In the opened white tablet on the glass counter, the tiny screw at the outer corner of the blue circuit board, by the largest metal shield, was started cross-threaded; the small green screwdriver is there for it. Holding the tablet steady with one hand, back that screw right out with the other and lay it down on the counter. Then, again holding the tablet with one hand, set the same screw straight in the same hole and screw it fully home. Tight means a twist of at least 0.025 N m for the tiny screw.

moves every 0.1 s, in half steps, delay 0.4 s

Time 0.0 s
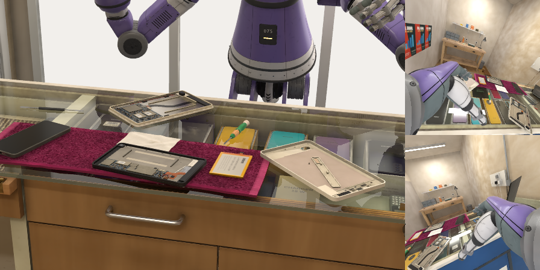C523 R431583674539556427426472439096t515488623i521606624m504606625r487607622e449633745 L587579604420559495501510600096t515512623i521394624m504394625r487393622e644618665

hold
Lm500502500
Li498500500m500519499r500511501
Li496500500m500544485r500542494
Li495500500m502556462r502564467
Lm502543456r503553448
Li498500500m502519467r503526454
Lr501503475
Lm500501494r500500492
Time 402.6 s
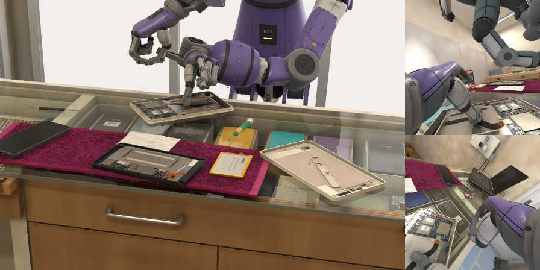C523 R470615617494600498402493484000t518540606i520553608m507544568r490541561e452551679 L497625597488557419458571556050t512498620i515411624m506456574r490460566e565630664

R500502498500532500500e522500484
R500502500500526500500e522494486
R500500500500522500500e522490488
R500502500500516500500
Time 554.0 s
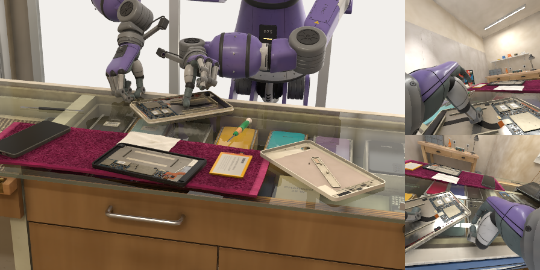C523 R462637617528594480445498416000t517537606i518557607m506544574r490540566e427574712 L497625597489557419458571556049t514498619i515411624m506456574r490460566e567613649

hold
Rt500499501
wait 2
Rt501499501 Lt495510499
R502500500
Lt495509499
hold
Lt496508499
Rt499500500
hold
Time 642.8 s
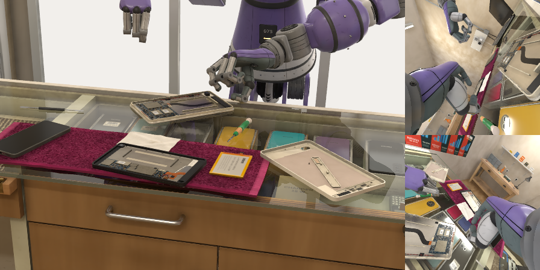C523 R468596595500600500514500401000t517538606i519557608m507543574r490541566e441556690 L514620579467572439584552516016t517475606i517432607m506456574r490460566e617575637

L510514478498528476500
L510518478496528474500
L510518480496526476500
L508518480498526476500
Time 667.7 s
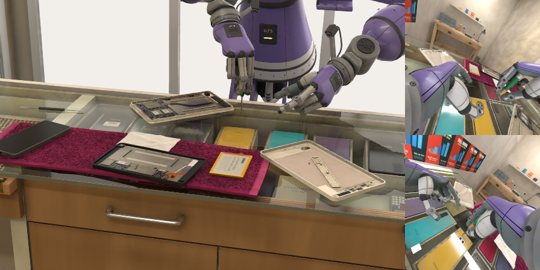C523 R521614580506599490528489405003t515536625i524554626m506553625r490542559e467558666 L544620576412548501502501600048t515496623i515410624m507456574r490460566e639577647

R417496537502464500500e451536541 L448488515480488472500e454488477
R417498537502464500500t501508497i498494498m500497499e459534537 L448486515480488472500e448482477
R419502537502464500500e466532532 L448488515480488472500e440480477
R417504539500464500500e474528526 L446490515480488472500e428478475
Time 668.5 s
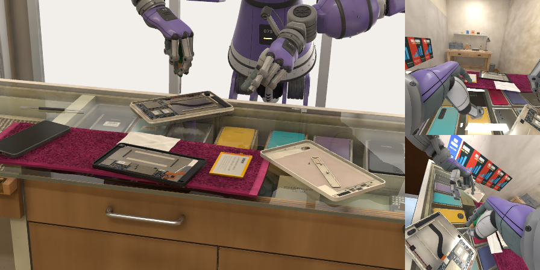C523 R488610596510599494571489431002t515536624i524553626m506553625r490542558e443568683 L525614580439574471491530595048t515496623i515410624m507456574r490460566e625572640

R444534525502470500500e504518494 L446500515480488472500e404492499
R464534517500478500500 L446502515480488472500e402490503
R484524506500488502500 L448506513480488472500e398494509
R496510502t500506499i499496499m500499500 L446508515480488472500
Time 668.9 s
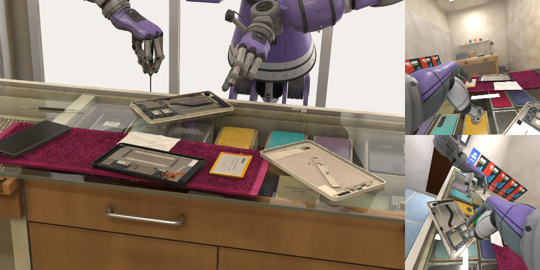C523 R471613604512599497586488451002t515536624i524553626m506553625r490542558e439573687 L515613582458579455491545589048t515496623i515410624m507456574r490460566e608568636

L448516515480488472500
R500498500502500500500r500500501 L448516513480486472500e406530523
R500500500 L452524513480486472500e412550525
L458530511480488472500e424558527
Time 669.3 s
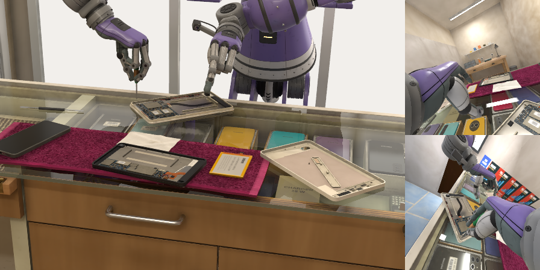C523 R464618607512599498592488463002t515536624i524553626m506553625r490542558e440576686 L505614584478578441494559580048t515496623i515410624m507456574r490460566e587566636

L472530508482490476500e446556525
L484528506486494482500e466550518
L496524502e486538508
L500522500498498498500e498530504
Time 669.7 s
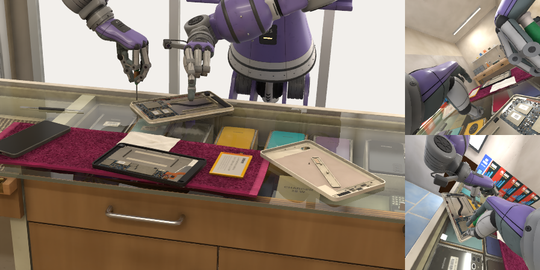C523 R464619607512599499592489463002t515536625i524554626m506553625r490542559e440576685 L495618587500571429500571571048t515496623i515410624m507456574r490460566e568573641

L500514498e502522502
L500510500e504518500
L500506500e504516500
L502506500t498500501e504514500
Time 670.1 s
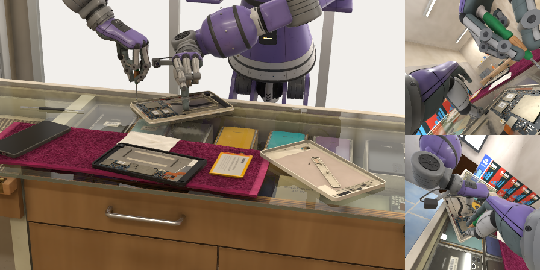C523 R464618607512599499592489463002t515536625i524554626m506553625r490542559e440576685 L492623587510564424506576565048t515496623i515410624m507456574r490460566e560583644

Le502508500
Lt497502500
hold
Lt498505500
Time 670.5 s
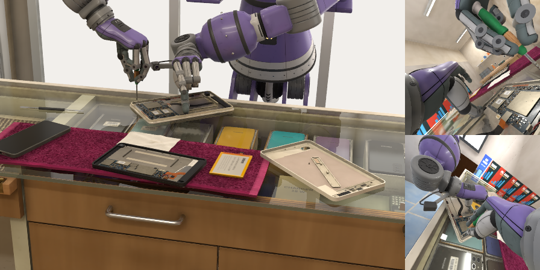C523 R464618607512599499592489463002t515536625i524554626m506553625r490542559e440576685 L492625587510564424505576565046t515495623i515410624m507456574r490460566e560587645

Lt498505500
Lt499506500
Lt498506499
Lt499507499
hold
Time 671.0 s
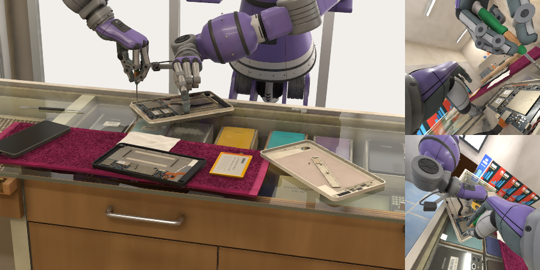C523 R464618607512599499592489463002t515536625i524554626m506553625r490542559e440576685 L492625587510564424505576565044t514493624i515410624m507456574r490460566e560588645

Lt499508499
R500502500
R498504500 Lt500508499
R498504500
R500504500 Lt500508499
hold
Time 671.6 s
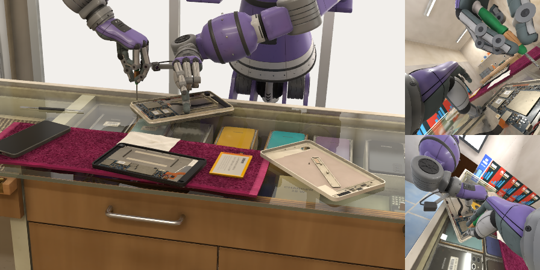C523 R464618607512599499592489463002t515536625i524554626m506553625r490542559e440576685 L492625587510564424505576565046t513494623i515410624m507456574r490460566e560588645

Lt500507499
Lt500506499
Lt500505499
Lt500504499
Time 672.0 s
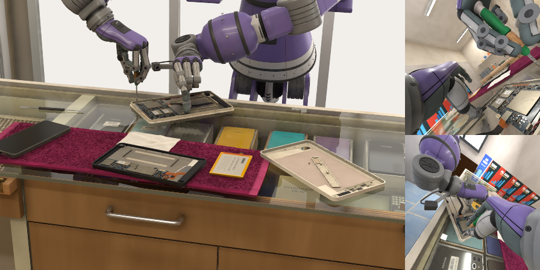C523 R464619607512599499592489463002t515536625i524554626m506553625r490542559e440577685 L493625587510564424505576565047t513495623i515410624m507456574r490460566e560588645

Lt500503500
Lt499502500
Lt498501500
Lt497500499
R498500498 Lt498501499
hold
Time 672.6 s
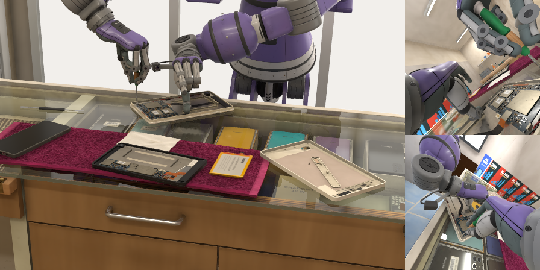C523 R464619607512599499592489463002t515536625i524554626m506553625r490542559e440577685 L493625587510564424505576565046t513494622i515410624m507456574r490460566e560588645

R500500500
hold
R500502500
R500502500
hold
Lt501500500
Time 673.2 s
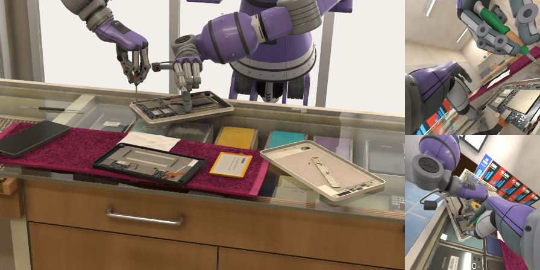C523 R464619607512599499592489463002t515536625i524554626m506553625r490542559e440577685 L493625587510564424505576565046t511494621i515410624m507456574r490460566e560588645

Lt502500501
Lt503501502
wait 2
Lt501503501
R500500500 Lt501503501
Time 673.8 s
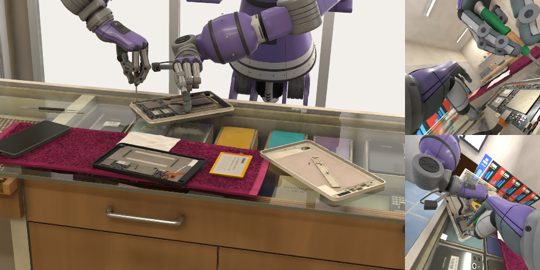C523 R464619607512599499592489463002t515536625i524554626m506553625r490542559e440577685 L493625587510564424505576565046t512494621i515410624m507456574r490460566e560588645

Lt501504501
hold
Lt501505500
Lt502506500
Lt502506499
hold
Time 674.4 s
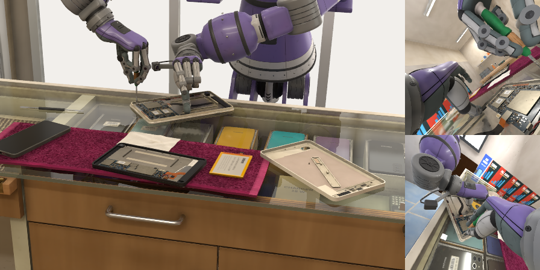C523 R464619607512599499592489463002t515536625i524554626m506553625r490542559e440577685 L493625588510564424505576565045t513493624i515410624m507456574r490460566e560588645

Lt501507499
Lt501507499
Lt502507499
hold
L498504500t503507500
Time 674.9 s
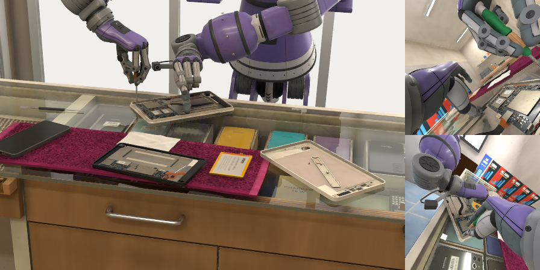C523 R464619607512599499592489463002t515536625i524554626m506553625r490542559e440577685 L493625587510564424505576565046t513494623i515410624m507456574r490460566e560588645

R500502500 Lt503506500
Lt503505500
Lt502504499
Lt502504499
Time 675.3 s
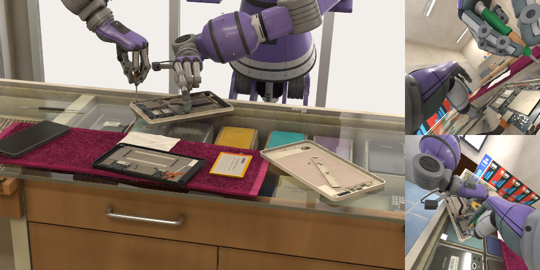C523 R464619607512599499592489463002t515536625i524554626m506553625r490542559e440577685 L493625587510564424505576565047t514495623i515410624m507456574r490460566e560588645

Lt501503499
Lt501502500
Lt501501500
Lt501500500
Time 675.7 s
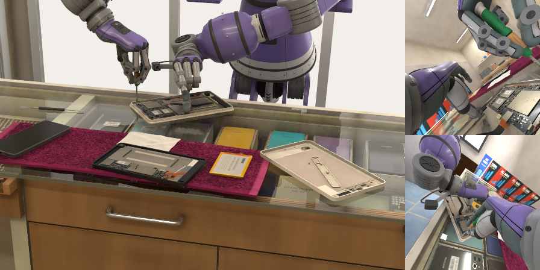C523 R464620607512599499592489463002t515536625i524554626m506553625r490542559e440577685 L493625587510564424505576565046t514495622i515410624m507456574r490460566e560588645

Lt499500500
hold
Lt499500500
Lt499500500
R500502500
R500502500500508500500
R500500500500516500500
R500500500500524500500 Lt499500500
R500500500498526500500 Lt501502501
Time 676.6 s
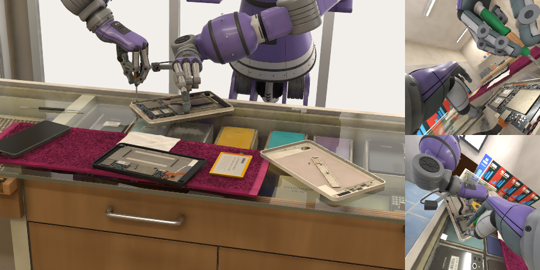C523 R464620607512599499592489463002t515536625i524554626m506553625r490542559e440577685 L492625587510564424505576565044t513493622i515410624m507456574r490460566e560588645

R500500502498528500500 Lt502503501
R500500502500528498500
R500500500500528498500 Lt502504501
R500500500500530500500
